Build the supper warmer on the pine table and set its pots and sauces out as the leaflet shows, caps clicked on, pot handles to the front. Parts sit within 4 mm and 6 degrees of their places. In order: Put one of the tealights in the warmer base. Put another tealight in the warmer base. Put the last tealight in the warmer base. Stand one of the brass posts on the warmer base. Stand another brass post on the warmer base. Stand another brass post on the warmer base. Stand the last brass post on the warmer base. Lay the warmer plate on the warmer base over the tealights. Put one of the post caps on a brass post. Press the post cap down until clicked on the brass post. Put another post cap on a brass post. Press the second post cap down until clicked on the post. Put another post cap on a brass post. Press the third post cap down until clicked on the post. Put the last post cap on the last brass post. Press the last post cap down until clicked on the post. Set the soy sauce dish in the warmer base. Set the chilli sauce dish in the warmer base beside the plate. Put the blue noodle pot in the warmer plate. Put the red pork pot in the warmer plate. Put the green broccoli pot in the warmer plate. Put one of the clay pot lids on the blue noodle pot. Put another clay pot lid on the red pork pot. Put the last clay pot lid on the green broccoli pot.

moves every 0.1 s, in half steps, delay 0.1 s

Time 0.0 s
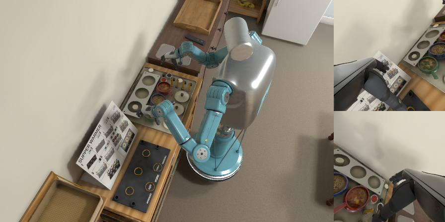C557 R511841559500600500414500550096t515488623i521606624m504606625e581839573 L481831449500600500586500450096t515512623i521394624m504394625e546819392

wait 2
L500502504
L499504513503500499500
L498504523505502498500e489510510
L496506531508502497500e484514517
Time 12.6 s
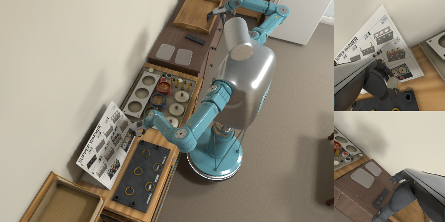C557 R591815640500600499406500535096t515488623i521606624m504606625e682776613 L465870443500600500599500511031t516478624i524432625m506433625e526787392

L493524367498462499500
L491524368498462499500
L488524369498462499500
L484522367500460500500
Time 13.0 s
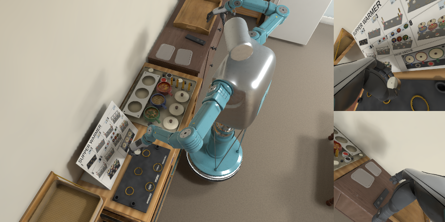C557 R591815640500600500406500535096t515488623i521606624m504606625e682776613 L464875416500600500593499538031t516478624i524432625m506433625e531781389

L482524368500460500500
L476522370499462502500
L476524376497464501500
L476524390498468499500
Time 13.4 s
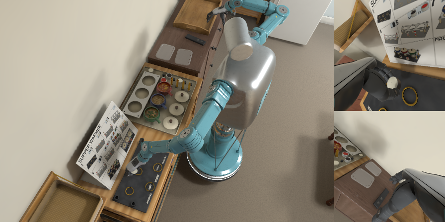C557 R591815640500600500406500535096t515488623i521606624m504606625e682776613 L460880388500600501578499562031t516478624i524432625m506433625e531781389

L478524410498472499500
L484526440497482501500
L493526468499492502500
L497518488
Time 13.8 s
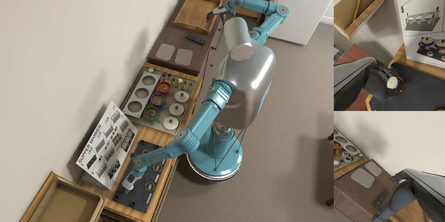C557 R591815640500600500406500535096t515488623i521606624m504606625e682776613 L456885369501600500565499576031t516478624i524432625m506433625e527789392

hold
L499502502498500499500
hold
hold
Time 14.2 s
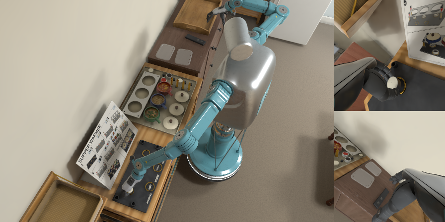C557 R591815640500600500406500535096t515488623i521606624m504606625e682776613 L456887367500600500564500577031t516478624i524432625m506433625e527791392

hold
L499500502
L496502505
L494504504
L497508503
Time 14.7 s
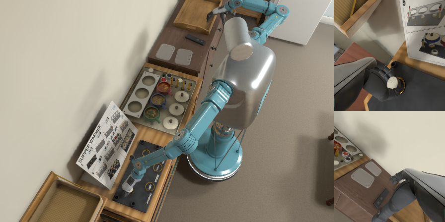C557 R591815640500600500406500535096t515488623i521606624m504606625e682776613 L456887368500600500564500577031t516478624i524432625m506433625e526791393

L500510500
L500510500
L500510500
L500510500
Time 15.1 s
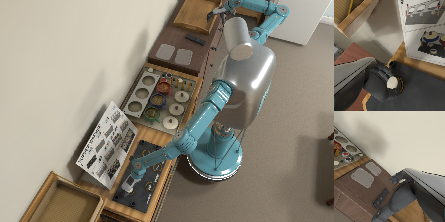C557 R591815640500600500406500535096t515488623i521606624m504606625e682776613 L455889368500600500564500577031t516478624i524432625m506433625e526793393

L500510500
L500510500
L499510502
hold
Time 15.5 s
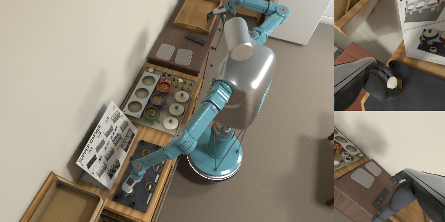C557 R591815640500600500406500535096t515488623i521606624m504606625e682776613 L455891368500600500564500577031t516478624i524432625m506433625e525795394

L500500500
hold
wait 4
L499500502t501488498i499506499m500506498
L499498502t500495499i500503499m500503499
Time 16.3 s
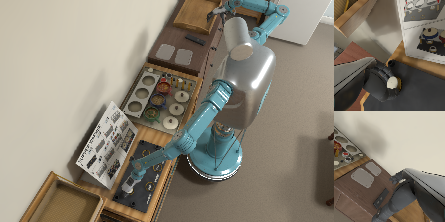C557 R591815640500600500406500535096t515488623i521606624m504606625e682776613 L455891368500600500564500577031t516478624i524432625m506433625e525795394

L499496502t500501500i500499500m500499500
L500496500t500501500i500499500m500499500
L500494500t500502500i500498500m500498500
L500492500t500502500i500498500m500498500
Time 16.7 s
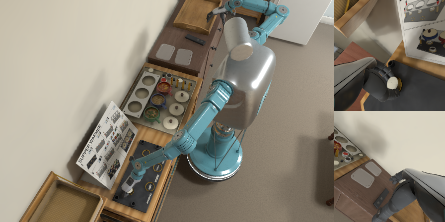C557 R591815640500600500406500535096t515488623i521606624m504606625e682776613 L455891368500600500564500577035t515480624i524430625m506431625e525795394

L500486500t500504500i500495500m500495500
L501482498t500509500i500490500m500488500
L501476498t500513500i500485500m500484500
L502470505t500509500
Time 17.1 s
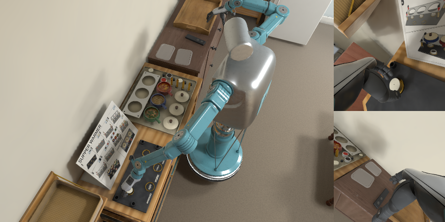C557 R591815640500600500406500535096t515488623i521606624m504606625e682776613 L455888368500600500564500577048t515486624i524423625m506423626e526793393

L507466523500506500500
L515468549502512501500
L527474581502522501500
L535480611500530500500
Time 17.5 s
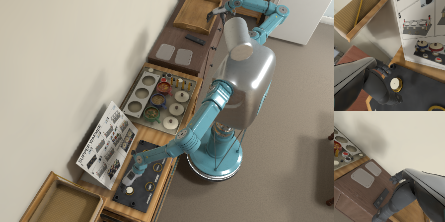C557 R591815640500600500406500535096t515488623i521606624m504606625e682776613 L457881375500600500568500573065t515493624i524413625m506413625e529786391

L540486629501534498500
L542486634501534498500
L543486635501536498500
L543484637503536499500
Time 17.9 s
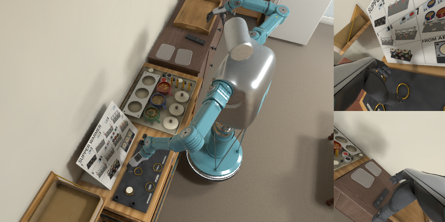C557 R591815640500600500406500535096t515488623i521606624m504606625e682776613 L465878401500600500584500555065t515493624i524413625m506413625e532779389

L543484637503536499500
L544486637501536498500
L543486637500536500500
L543486637500536500500
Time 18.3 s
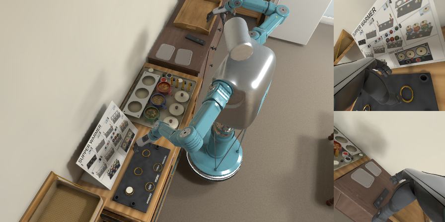C557 R591815640500600500406500535096t515488623i521606624m504606625e682776613 L474874430500600500595500531065t515493624i524413625m506413625e531781389

L543484637501536498500
L543484635501536498500
L543484635501536498500
L543484637502536501500e457570551
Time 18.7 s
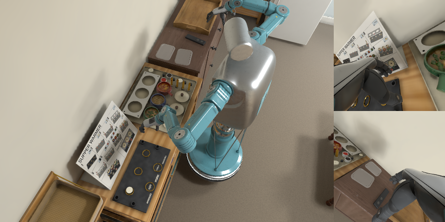C557 R591815640500600500406500535096t515488623i521606624m504606625e682776613 L483871458500600500600500506065t515493624i524413625m506413625e525791394

L543486637502536501500e453572564
L543484637500536500500e450570576
L549484633501536498500
L554484631500536500500
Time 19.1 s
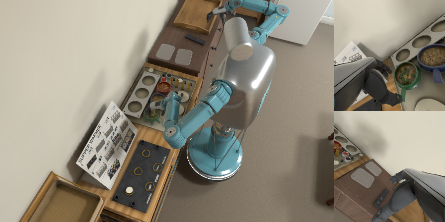C557 R591815640500600500406500535096t515488623i521606624m504606625e682776613 L491867487500600500598500480065t515493624i524413625m506413625e515806406

L559486629500536500500
L561484630500536500500e469548615
L561484630501536498500e473536620
L561484630501536498500e481528621
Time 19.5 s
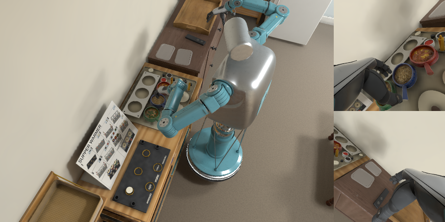C557 R591815640500600500406500535096t515488623i521606624m504606625e682776613 L503864514500600500589500455065t515493624i524413625m506413625e507819428

L562484628502536501500e489520623
L562482628502536501500
L560484627500536500500
L560484627501536498500
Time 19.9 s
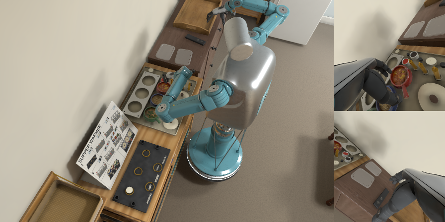C557 R591815640500600500406500535096t515488623i521606624m504606625e682776613 L516861541500600500575500434065t515493624i524413625m506413625e505823455

L562484628503536499500e520488615
L559490624503534499500e526484607
L550526602502528501500e532500579
L534568573502520501500e535520547
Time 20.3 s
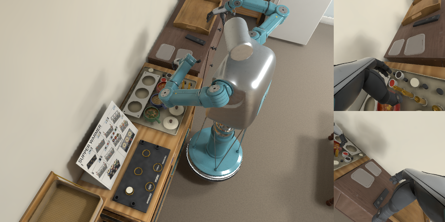C557 R591815640500600500406500535096t515488623i521606624m504606625e682776613 L528859567500600499556499417065t515493624i524413625m506413625e508821479

L518596537e533536515
L503602512e528540493
L498586499e519534487
L499560497
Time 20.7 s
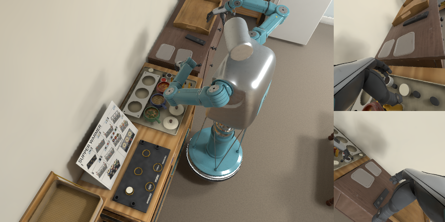C557 R591815640500600500406500535096t515488623i521606624m504606625e682776613 L532877574500600499551500414065t515493624i524413625m506413625e515827486

L499530497
hold
hold
hold
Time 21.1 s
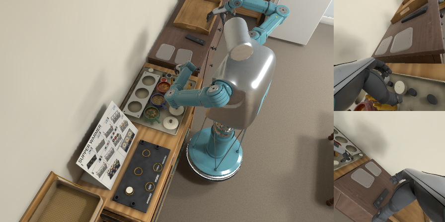C557 R591815640500600500406500535096t515488623i521606624m504606625e682776613 L532883574500600500551500414065t515493624i524413625m506413625e517830484

L501506498t500496500i500503500m500503500
L502512496t500494500i500505500m500505500
L501522498i500505500m500505500
L500530500t500495500i500505500m500505500
L500536500t500496500i500505500m500505500
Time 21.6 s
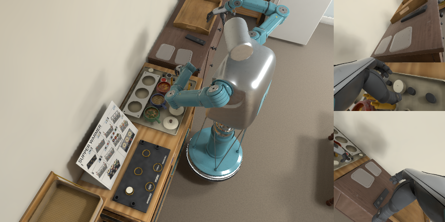C557 R591815640500600500406500535096t515488623i521606624m504606625e682776613 L532885574500600500551500414056t515488624i524417625m506417626e518831484

L500534500t500496500i500505500m500505500
L501526498t500496500i500505500m500505500
L500518500t500496500i500505500m500505500
Lt500496500i500505500m500505500
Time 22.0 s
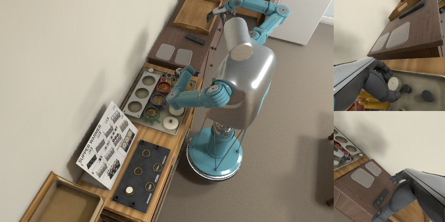C557 R591815640500600500406500535096t515488623i521606624m504606625e682776613 L532892574500600500551500414046t516484624i524423625m506423626e520833483

L500502500t500496500i500505500m500505500
Lt500496500i500505500m500505500
Lt499496500i500505500m500505500
Lt499496500i500505500m500505500
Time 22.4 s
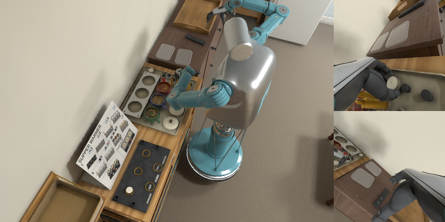C557 R591815640500600500406500535096t515488623i521606624m504606625e682776613 L532893574500600500551500414036t516480624i524429625m506429626e520834483

Lt500499500i500501500m500501500
Lt501494499i499502500m500502499
Lt501488498i499504499m500504498
Lt501486496i499506498m500506497
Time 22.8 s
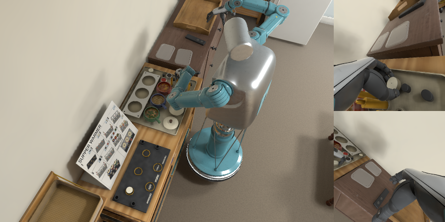C557 R591815640500600500406500535096t515488623i521606624m504606625e682776613 L532893574500600500551500414034t515479625i524431626m506431626e520834483

Lt501487497
Lt501486497i499508498m500508498
hold
hold
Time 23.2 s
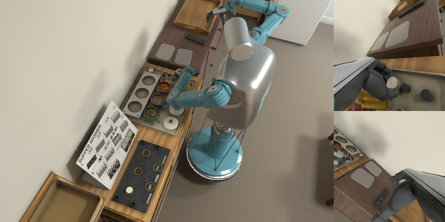C557 R591815640500600500406500535096t515488623i521606624m504606625e682776613 L532893574500600500551500414031t515477624i524431625m506431625e520834483

L500482500
L500462500
L500432500e477472502
L500408500e471462506
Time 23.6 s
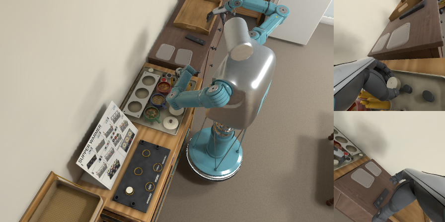C557 R591815640500600500406500535096t515488623i521606624m504606625e682776613 L532889574500600500551500414031t515478624i524432625m506432625e519833483

L498382499e467454509
L493376486498498499500e465452504
L475404449498486499500e461468471
L457446407498474499500e460488433
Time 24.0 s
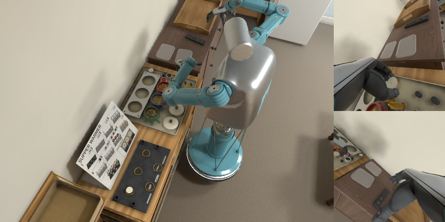C557 R591815640500600499406500535096t515488623i521606624m504606625e682776613 L531867573500600501551501414031t515478624i524432625m506432625e513824484

L444484379500466500500e466504403
L441508371500464500500e475510387
L441520371498462499500e484508382
L441522371498462499500
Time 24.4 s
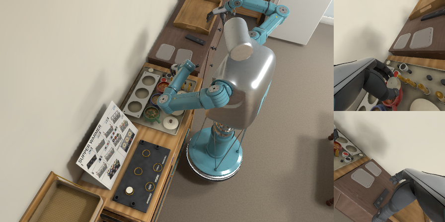C557 R590815640500600499406500535096t515488623i521606624m504606625e682776613 L521861551500600501568501427031t515478624i524432625m506432625e506823466

L441522369498464499500
L441522369498464499500
L441522371498464499500e512474378
L440522373497464501500e517462382
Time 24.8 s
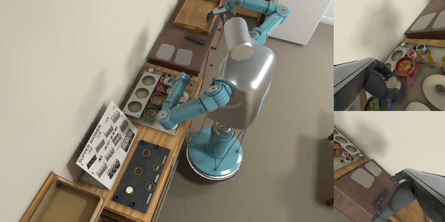C557 R591815640500600499406500535096t515488623i521606624m504606625e682776613 L509865524501600501585500447031t515478624i524432625m506432625e506823440

L442522372497464501500e524456386
L443520370498464499500e533450392
L446518369500464500500e538442399
L450520369500464500500e540434408
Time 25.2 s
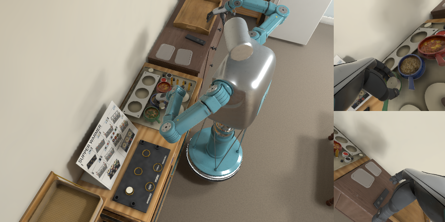C557 R591815640500600499406500535096t515488623i521606624m504606625e682776613 L498869497500600500596500470031t515478624i524432625m506432625e512814416

L455520369499464502500e541430422
L456520367497464501500
L458518366498464499500
L458520366500464500500
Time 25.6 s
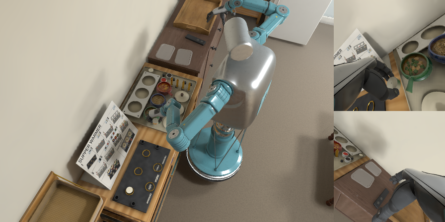C557 R591815640500600500406500535096t515488623i521606624m504606625e682776613 L488873469500600500600500496031t515478624i524432625m506432625e520800399

L458520368500464500500
L456520367500464500500
L457518365498464499500
L458518366497464501500
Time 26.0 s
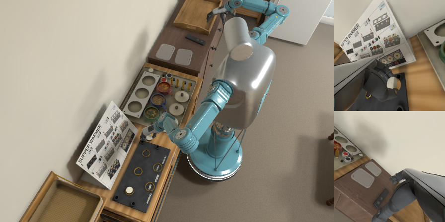C557 R591815640500600499406500535096t515488623i521606624m504606625e682776613 L479878441500600501598500522031t515478624i524432625m506432625e528787391

L458520366499464502500
L459520369500466500500
L462520383500470500500
L468520402499474502500
